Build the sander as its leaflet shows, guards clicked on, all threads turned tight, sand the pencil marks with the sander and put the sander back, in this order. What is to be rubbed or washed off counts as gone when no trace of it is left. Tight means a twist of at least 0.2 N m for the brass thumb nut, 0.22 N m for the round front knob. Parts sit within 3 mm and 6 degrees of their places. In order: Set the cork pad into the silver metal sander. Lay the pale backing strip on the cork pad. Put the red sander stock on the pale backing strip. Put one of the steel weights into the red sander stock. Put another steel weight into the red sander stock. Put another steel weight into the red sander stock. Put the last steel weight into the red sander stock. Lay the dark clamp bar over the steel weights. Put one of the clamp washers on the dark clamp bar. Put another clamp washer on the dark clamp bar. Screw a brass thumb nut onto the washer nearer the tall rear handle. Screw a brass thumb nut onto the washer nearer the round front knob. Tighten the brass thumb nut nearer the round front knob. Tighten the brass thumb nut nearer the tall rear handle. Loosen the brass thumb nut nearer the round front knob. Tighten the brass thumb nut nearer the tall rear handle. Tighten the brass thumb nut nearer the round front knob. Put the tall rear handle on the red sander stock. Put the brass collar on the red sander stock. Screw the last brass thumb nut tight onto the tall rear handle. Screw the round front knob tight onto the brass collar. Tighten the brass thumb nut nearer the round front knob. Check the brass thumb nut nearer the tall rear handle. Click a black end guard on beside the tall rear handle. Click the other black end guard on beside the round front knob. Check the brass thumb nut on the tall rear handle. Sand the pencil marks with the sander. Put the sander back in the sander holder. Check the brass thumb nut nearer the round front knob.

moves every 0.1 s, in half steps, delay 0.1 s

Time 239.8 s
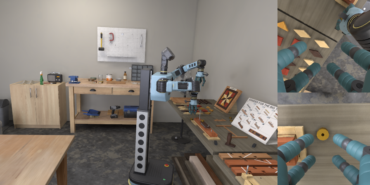C512 R642645716500600500494500600026t519479631i519521631m481521631r481479631e619568647 L658578735500600499417500445048t519532631i519468631m481487631r481512631e623548799

R495558495
R495560497
R495556497
R498546499
R498530499
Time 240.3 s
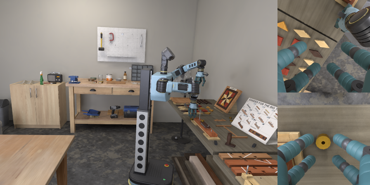C512 R642656716500600500493500600026t519479631i519521631m481521631r481479631e618574648 L658578735500600499417500445048t519532631i519468631m481487631r481513631e623548799

R498516499
hold
hold
hold
hold
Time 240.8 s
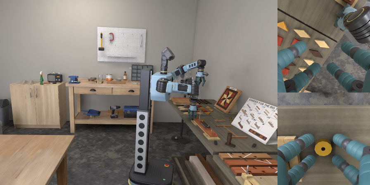C512 R641659716500600500493500600026t519479631i519521631m481521631r481479631e618575649 L658578735500600499417500445048t519532631i519468631m481487631r481513631e623548799

R498500499
R498504499
R498506499
R498508499500500498500
R498508499
R498508499
R498506499e498516500
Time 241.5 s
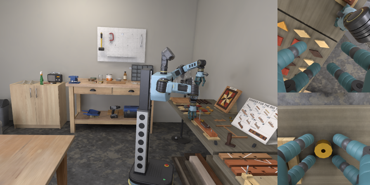C512 R641661716500600500493500600026t519479631i519521631m481521631r481479631e618576649 L658578735500600499417500445048t519532631i519468631m481487631r481513631e623548799

R498498499e500504500
Re500500500
Rt499501500
hold
hold
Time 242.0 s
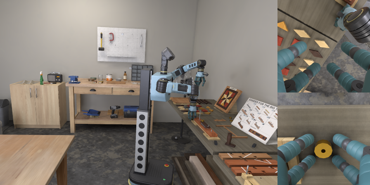C512 R641661716500600500493500600026t518479631i519521631m481521631r481479631e618576649 L658578735500600499417500445048t519532631i519468631m481487631r481512631e623548799

hold
R498500499
R498504499
R498506499500502502500
R498498499500500500500t501499500
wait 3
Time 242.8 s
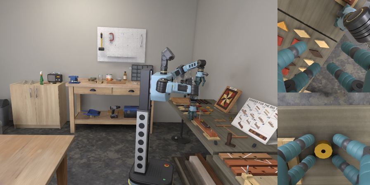C512 R641661716500600500493500600026t519479631i519521631m481521631r481479631e618576649 L658578735500600499417500445048t519532631i519468631m481487631r481513631e623548799

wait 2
Rt500501500i500499500m500499500r500501500
Rt500505500i500495500m500495500r500505500
R498498499
Rt500505500i500495500r500505500
Rt500505500i500495500m500495500r500505500
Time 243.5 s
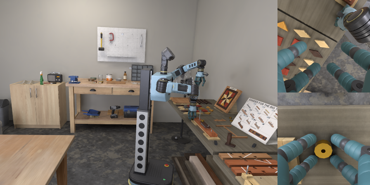C512 R641661716500600500493500600017t519483631i519517631m481517631r481483631e618576649 L658578735500600499417500445048t519532631i519468631m481487631r481512631e623548799

Rt500505500i500495500r500505500
Rt500505500i500495500m500496500r500505500
Rt500505500i500495500m500495500r500505500
Rt500505500i500495500r500505500
Rt500505500i500495500m500495500r500505500
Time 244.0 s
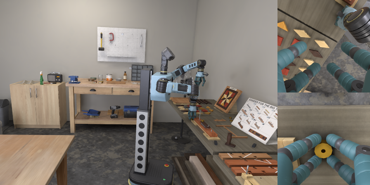C512 R641661716500600500493500600003t519491631i519510631m481511631r481490631e618576649 L658578735500600499417500445048t519532631i519468631m481487631r481512631e623548799

Rt500505500i500495500m500495500r500505500
Rt499500500i500500499m500495500r500499500
Rt500502499i500497498m500498499r500503498
Rt500505497i500492496m500493496r500508496
Rt500508496i500487494m500489494r500514494
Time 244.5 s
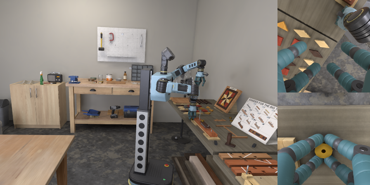C512 R641661716500600500493500600000t519493631i519508631m481508631r481492631e618576649 L658578735500600499417500445048t519532631i519468631m481487631r481512631e623548799

R498498499t500508496i500487494m500489494r500513494
hold
hold
Ri500489495
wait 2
R498490499
R498482499
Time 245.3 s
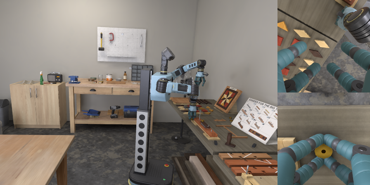C512 R641660716500600500493500600000t519495630i519506630m481506630r481495630e618576649 L658578735500600499417500445048t519532631i519468631m481487631r481512631e623548799

R498468499
R498458499500498500500
R497446497500482500500
R494440493500460500500
R490442484500432500500
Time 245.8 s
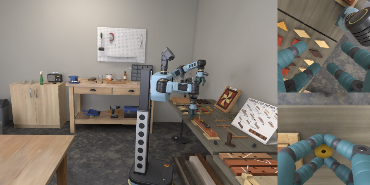C512 R641653716501600500489500599000t519495630i519506630m481506630r481495630e619571647 L658578735500600499417500445048t519532631i519468631m481487631r481512631e623548799

R484448475500410500500
R480456468500394500500
R477460465500386500500
R474462461498382500500
R474464461498380500500
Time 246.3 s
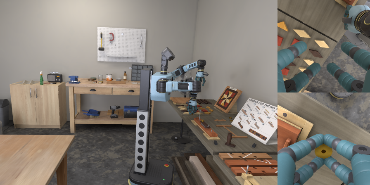C512 R638644711501600501431500573000t519495630i519506630m481506630r481495630e620566638 L658578735500600499417500445048t519532631i519468631m481487631r481512631e623548799

R476464461498380500500
R477466458500380500500
R480466453500380500500
R485466448500380500500
R490468443498380500500
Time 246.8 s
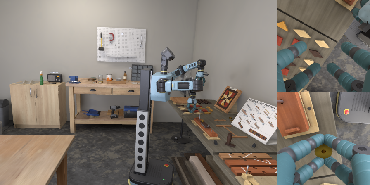C512 R634637703501600501400501499000t519495630i519506630m481506630r481495630e619562628 L658578735500600499417500445048t519532631i519468631m481487631r481513631e623548799

R495468437498380500500
R501468430498380500500
R506468424498380500500
R512468417500380500500
R517470411500380500500
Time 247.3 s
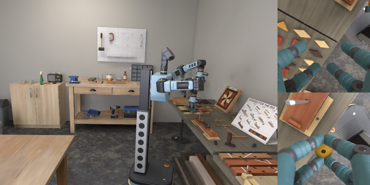C512 R634631690500600500433500426000t519495630i519506630m481506630r481495630e616559615 L658578735500600499417500445048t519532631i519468631m481487631r481513631e623548799

R524470404500380500500
R528472398498380500500
R535472390498380500500
R538472386498380500500
R541472383500380500500e451494428
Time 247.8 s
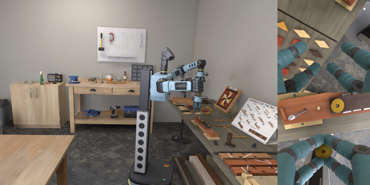C512 R640625670500600500508500400000t519495630i519506630m481506630r481495630e609559599 L658578735500600499417500445048t519532631i519468631m481487631r481512631e623548799

R543474380500380500500
R545474382500380498500
R543478382500380498500
R541494389500380498500
R538516396498382500500
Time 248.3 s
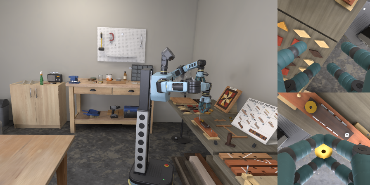C512 R649620647500600501578500438000t519495630i519506630m481506630r481495630e599559587 L658578735500600499417500445048t519532631i519468631m481487631r481512631e623548799

R531550416498390500500
R522576437498404499500
R512580464500430498500
R503568481500454498500e500522498
R499542494
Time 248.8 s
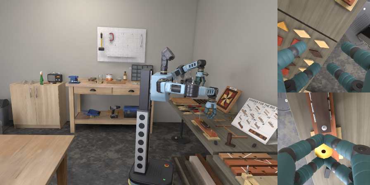C512 R654631633500600500600500499000t519495630i519506630m481506630r481495630e596565584 L658578735500600499417500445048t519532631i519468631m481487631r481513631e623548799

hold
R498506500500496498500
hold
hold
hold
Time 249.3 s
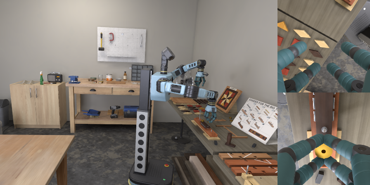C512 R654635632500600500600500507000t519495630i519506630m481506630r481495630e596566584 L658578735500600499417500445048t519532631i519468631m481487631r481512631e623548799

R499514513
R499530523500498500500
R498540525
R498538519
R498526509500500500500
hold
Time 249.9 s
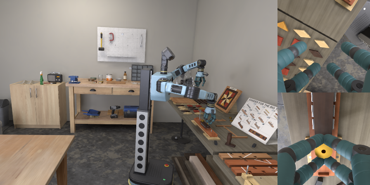C512 R654641636500600500600500507000t519495630i519506630m481506630r481495630e599568586 L658578735500600499417500445048t519532631i519468631m481487631r481512631e623548799

hold
hold
hold
R498502500
R498506500
R498508500
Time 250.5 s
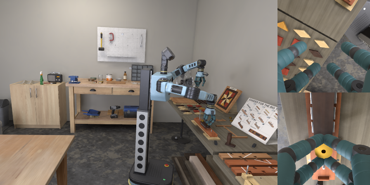C512 R654643636500600500600500507000t519495630i519506630m481506630r481495630e599569586 L658578735500600499417500445048t519532631i519468631m481487631r481512631e623548799

R498510500
R498512500
R498512500
R498510499
R498506499
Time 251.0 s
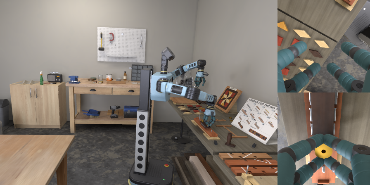C512 R654645636500600500600500507000t519494630i519506630m481506630r481495630e600570587 L658578735500600499417500445048t519532631i519468631m481487631r481512631e623548799

hold
hold
R498502499500508500500
R498502499500544500500
R498502499500588500500
R498500499500624500500
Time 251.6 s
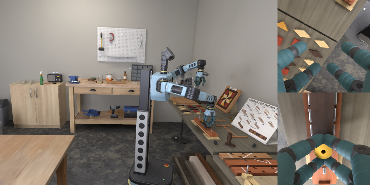C512 R654645636500600500600500496000t519495630i519506630m481506630r481495630e599570587 L658578735500600499417500445048t519532631i519468631m481487631r481512631e623548799

R498500499500642500500
R498500499500648500500
R498500499500648500500
R498500499500648500500
R500500500500648500500
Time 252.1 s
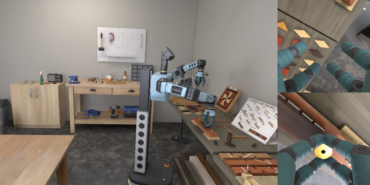C512 R654645636500600500555500416000t519494630i519506630m481506630r481495630e599572586 L658578735500600499417500445048t519532631i519468631m481487631r481512631e623548799

R500500500500648500500
R500500500498648500500
R498500499498648500500
R498500500498650500500
R500500500500650498500
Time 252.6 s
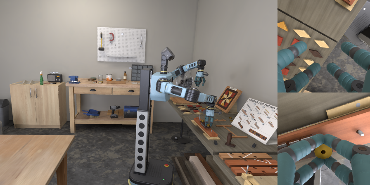C512 R654645636499600500458500409000t519494630i519506630m481507630r481495630e599573586 L657578735500600499417500445048t519532631i519468631m481487631r481513631e623548799

R500500498500648498500
R500500498500648498500
R500500498500648500500
R500500498500648500500
R500502498500648500500
